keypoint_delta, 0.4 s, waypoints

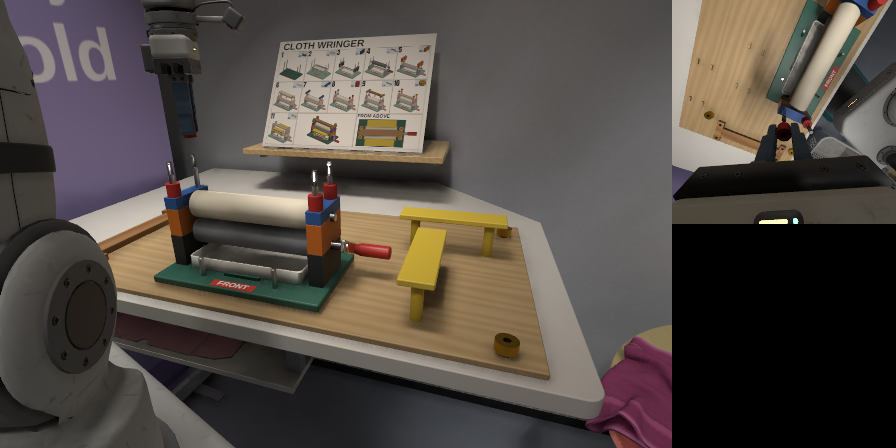R -229 68 605, 0 100 -1, 19 -1 -98, 19. Camera 299, -1 36 93, 100 2 0

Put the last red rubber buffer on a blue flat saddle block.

R500521500502501490499501508
